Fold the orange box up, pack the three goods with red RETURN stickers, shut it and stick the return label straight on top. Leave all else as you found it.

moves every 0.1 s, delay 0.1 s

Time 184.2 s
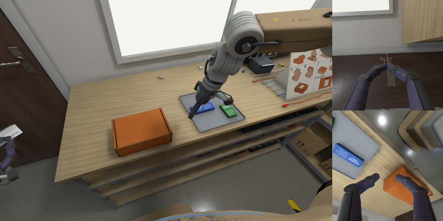C548 R523602345482598512445500416036t500473646i500526646e585520321 L363604314486500599500600500000t500506645i500494646e369576197 E483548

L509498501500501500500
L519499502500503500500
L532499504500506500500
L543499506500508500500
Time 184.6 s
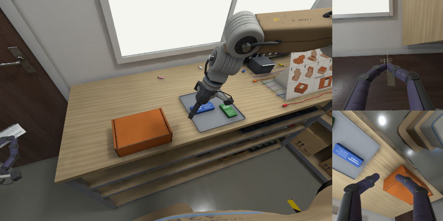C548 R523602345482598512445500416036t500473646i500526646e585520321 L366604314487500599500600500000t500506645i500494646e369576197 E483548

L551499508500509500500
L554499509501509500500
L554500508500509500500
L553499508500510500500
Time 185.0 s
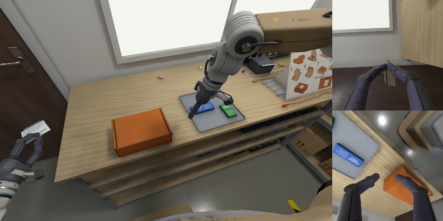C548 R523602345482598512445500416036t500473646i500526646e585520321 L387605318500500600500600500000t500506645i500494646e373582199 E483548

R498499500 L553500508500510500500
R494500502 L554500508500510500500e512514516
R483503508 L553499508500510500500e512514518
R472506513500499500500 L553499509500510500500e514515519
